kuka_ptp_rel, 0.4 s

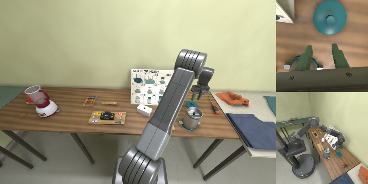R joints 33 60 51 0 69 136, 582 -417 121, 0 1 -100, 18 -98 -1, 39. Torso joints 487. Base. Camera -83 1 738, 76 3 -65, 4 -100 0

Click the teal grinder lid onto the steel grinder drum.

PTP_REL {A1 -0.75, A2 8.57, A3 -12.43, A4 -0.22, A5 4.03, A6 -2.59}
